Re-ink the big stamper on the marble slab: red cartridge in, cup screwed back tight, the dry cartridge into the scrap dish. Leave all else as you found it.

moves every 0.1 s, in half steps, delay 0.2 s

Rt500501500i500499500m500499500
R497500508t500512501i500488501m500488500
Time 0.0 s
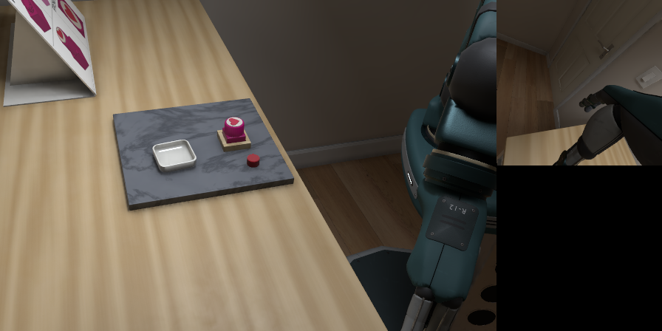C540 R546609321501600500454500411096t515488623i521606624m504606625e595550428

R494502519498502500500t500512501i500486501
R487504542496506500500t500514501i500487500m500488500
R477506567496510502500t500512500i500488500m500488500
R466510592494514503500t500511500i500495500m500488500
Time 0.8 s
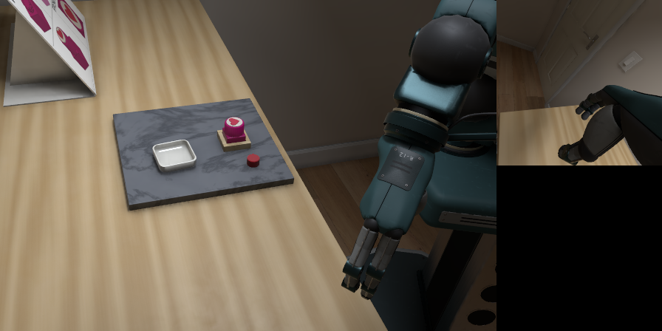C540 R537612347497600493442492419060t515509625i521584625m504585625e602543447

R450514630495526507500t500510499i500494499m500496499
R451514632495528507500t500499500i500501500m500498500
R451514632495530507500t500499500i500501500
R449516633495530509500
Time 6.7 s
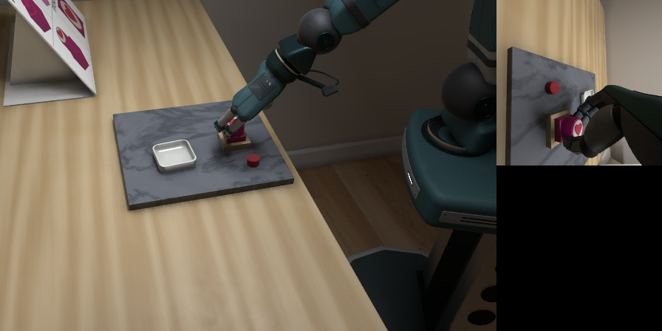C540 R499644451463581545436512425031t515524624i521570625m504570625e604542461

hold
Rt501516496i500489498m500496499
Rt500505499i499497499m500499499
R498504504498502498500t500499500i499501500m500501500
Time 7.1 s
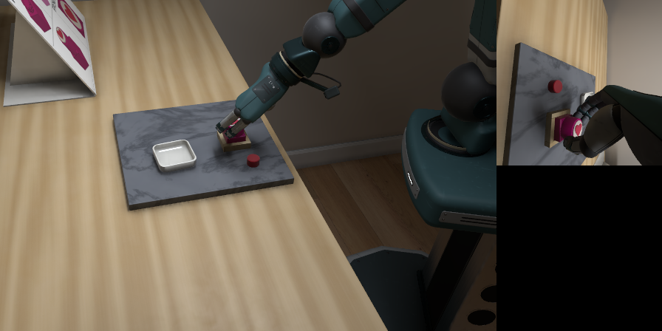C540 R499644451462581545436512424031t515524624i522570625m504570625e604542461

R496504504491514489500t500497500i499503500m500503500
R494500505481528478500t500496500i500505500m500505500
R491498505466550470500t501495500i500506500m500505500
R487496508456572465500i501506500
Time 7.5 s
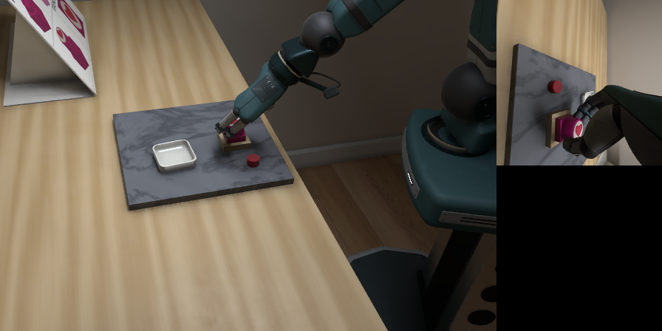C540 R499644451469585543432512428036t515521624i520572625m504573625e602542461

R487496510452584469500t500498500i501502500
R491496511453588477500
R495496511454590487500
R497498512453592495500
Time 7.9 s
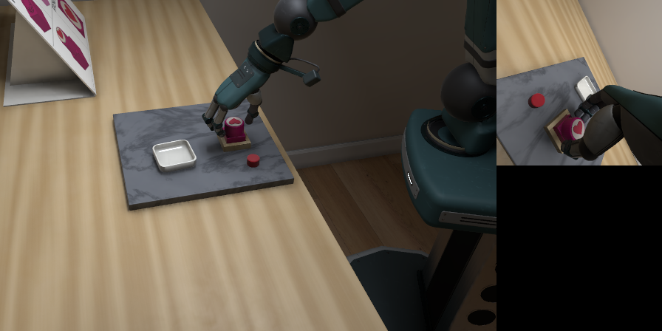C540 R499644451507598519406514467045t515517624i521578625m504577625e596543461

R501500512452592503500
R504500514451590510500
R507502511448586518500
R509502511449580526500
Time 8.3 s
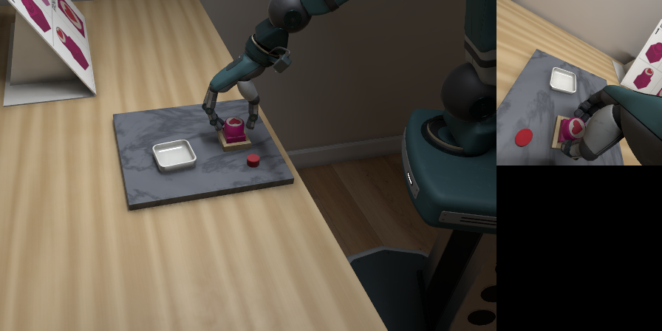C540 R498644452509597477405515528045t515517624i522577625m504577625e598542462

R511502509457560527500
R509504507468540524500
R504502504483520514500
hold
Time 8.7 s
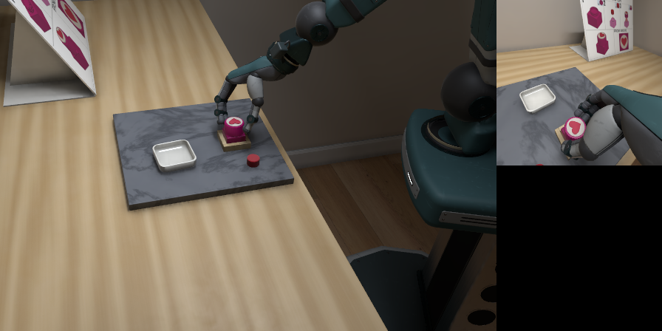C540 R499643452474582449427517566045t515517624i522577625m504577625e605542462

R498500502498502502500
hold
hold
R500500500502498498500t500505500i500496500m500496500
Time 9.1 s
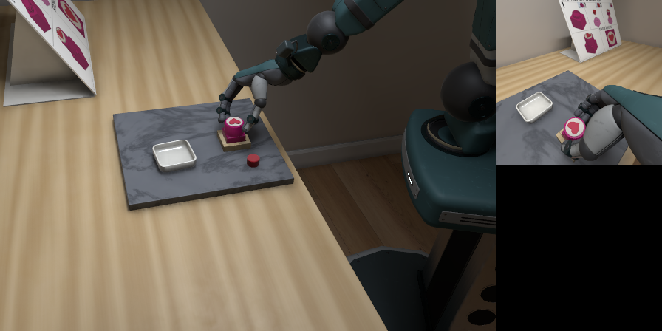C540 R499643453466578447431517570045t515517624i522577625m504577625e605542462

hold
Rt500505500i500496500m500496500
R500500500502498498500t500504500i500496500m500496500
R498498498511486491500t500499500m500496500
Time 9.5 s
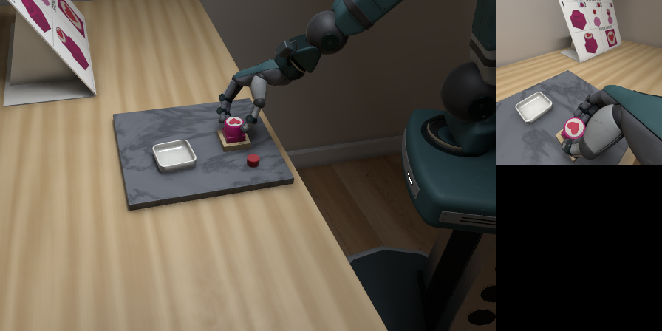C540 R499643453467579447430518569037t515521624i521574625m504573625e605542462

R494498497524470481500i500496500m500501500
R491498493539446471500t501510498i499496499m500498499
R489498491549426468500t502523495i499490498m500495498
R491496489552412476500t502526493i499486496m500492498
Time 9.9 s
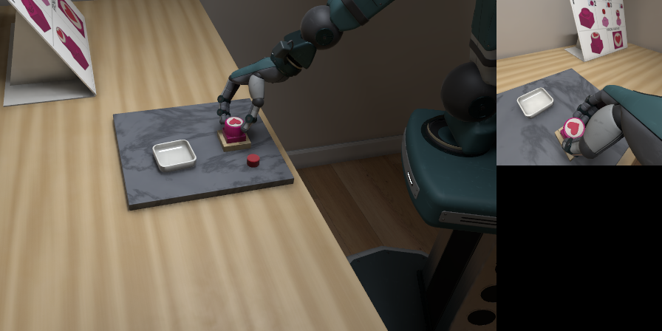C540 R499644453483587454422517560036t515520624i522570625m504572625e602542462

R495498489551406484500t501520494
R499500488547404493500t501520494
R503502488546404501500t501521494i499485496
R507504489545404509500t501519495i499486497m501495498
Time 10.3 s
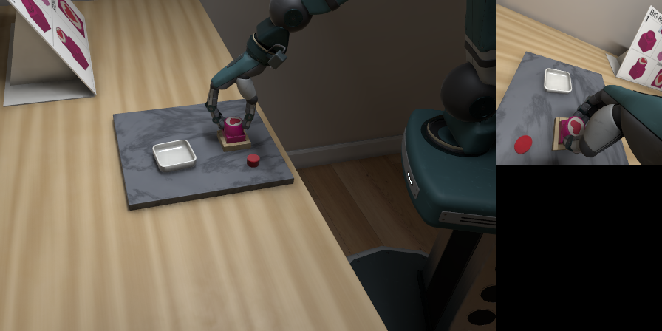C540 R498643452516598491402517508031t516525624i521571625m504570625e595543461

R509506491546404517500t501518495i500489497
R513508492547408527500t500516496i500490498
R516510496548416535500t500515496m500496498
R514510498540436536500i499489498m500496499
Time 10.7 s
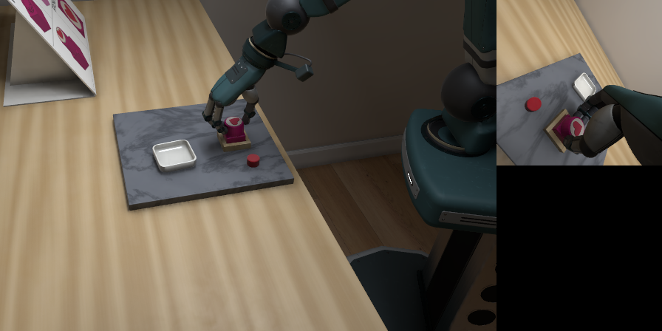C540 R499643452498595533416517448031t516525624i521571624m504570625e598542461

R508508501529456529500
R504508502516476516500
hold
R500504504
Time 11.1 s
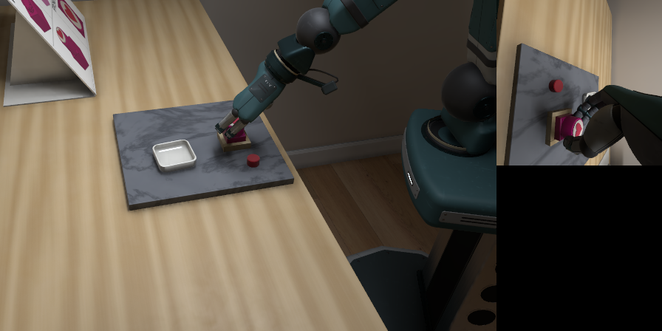C540 R499644451461579547441517421031t515524624i521571624m504570625e604542461

R500504504500500500500
hold
hold
Rt500512498i500492499m500497499
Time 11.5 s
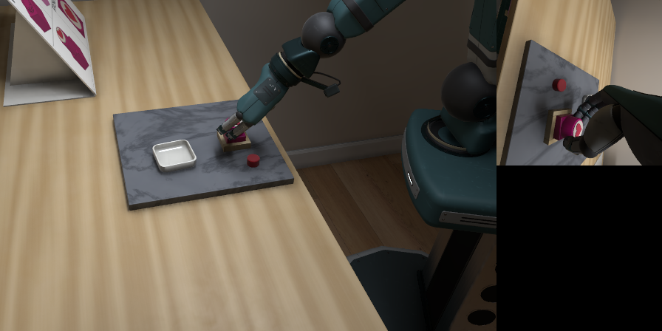C540 R500644451459578547442518420031t515524624i521571624m504570625e604542461

R499504506498504498500t500504500i500497500m500499500
R497502506490516487500t500499500i500501500m500501500
R493500505479532476500t500497500i500503500m500503500
R489500507466554468500t500496500i500505500m500505500
R487498508456576465500
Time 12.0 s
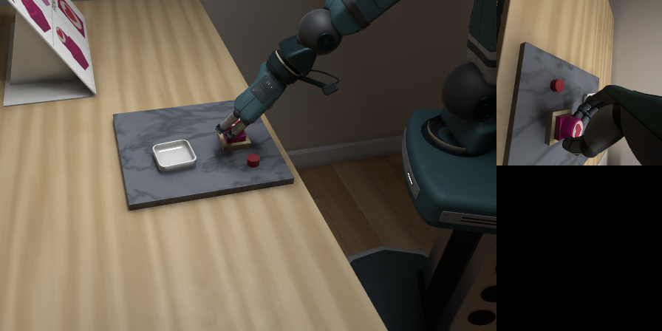C540 R499644451471585545435517426035t515521624i521572624m504571625e602542461

R489496509452588467500
R489496511453594477500t500498500m500502500
R493498513454596487500
R497498512453598495500
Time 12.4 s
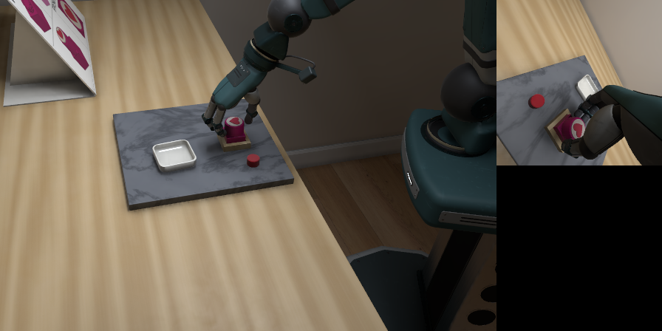C540 R499644451512598518406517470042t515518625i521576625m504576625e595543461

R501498512452596503500i500500501
R506500513451594512500
R507502511448590522500
R509502511447584528500
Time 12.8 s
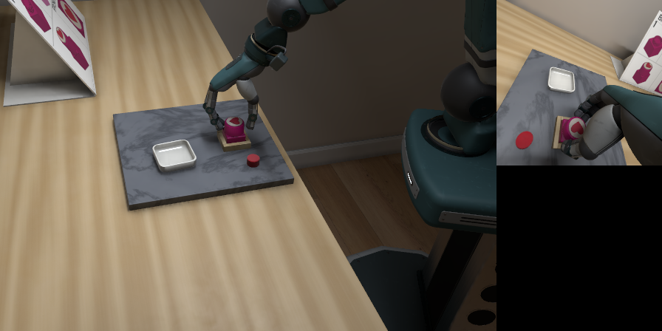C540 R499643452508596474407517533044t515517625i521576626m504577625e598543462

R509502509455564529500
R509504507467542526500m501500500
R504502504482522516500
hold
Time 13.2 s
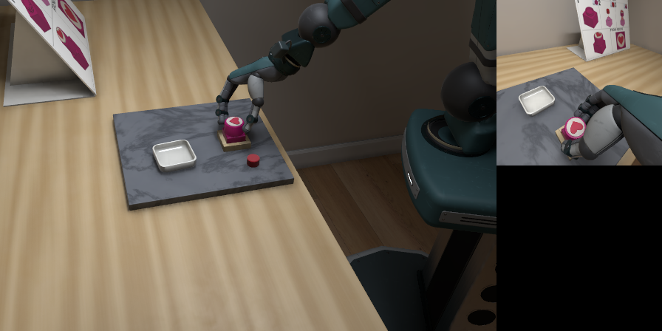C540 R499643452471581449428517568044t515517625i521576626m504577625e605542462

R500500502
hold
hold
hold
Rt500505500i500494500m500495500
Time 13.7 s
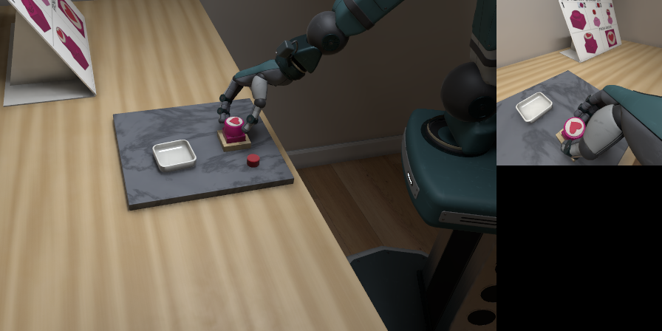C540 R499643453467578447430517569044t515517625i521576626m504577626e605542462

hold
Rt500505500i500494500m500495500
R498500500504496498500t500501500i500498500m500499500
R496500498513486488500t501510498i500492498m500497499
R494498497524472479500t502521495i500486496m500494498
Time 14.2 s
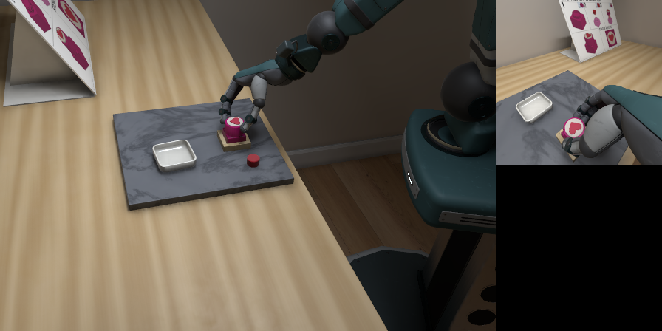C540 R499643453468579448430517569036t515521625i521571626m504572626e605542462

R491496493539448473500t502524493i499485495m500492497
R489496491549426470500t501521494i499486496m500494498
R491498489551414474500i499485496m500493498
R495500489550406482500t501519495
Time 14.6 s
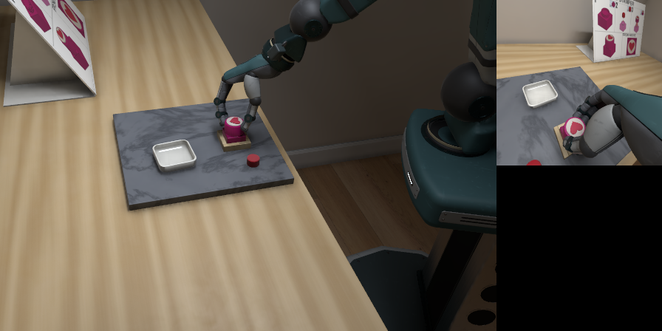C540 R498643452499594465412516545031t515524624i521570625m504571625e600542462

R499502488547404493500t501518496i499486497m500494499
R503502488546404501500t501517496i499487497m500495499
R507504489547404509500t501516496i499488498m500496499
R511506491548404517500t501514497i499489498m500497499
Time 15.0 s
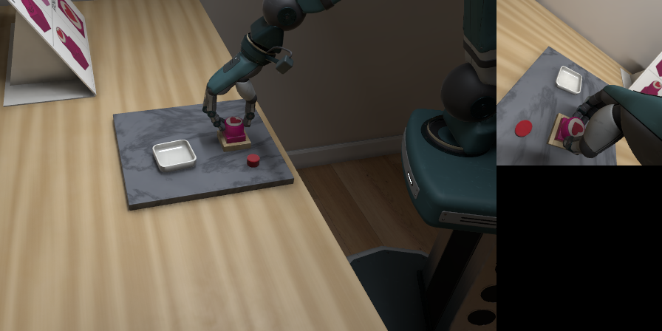C540 R498643452516598508403517484031t515523624i521570625m504569625e594543461

R513508494547408527500t501513497i499490498
R514510496548416535500t500511498i500491498m500498499
R512510499540434536500t500510498
R510510501529456529500t499510498i500492498m501499499
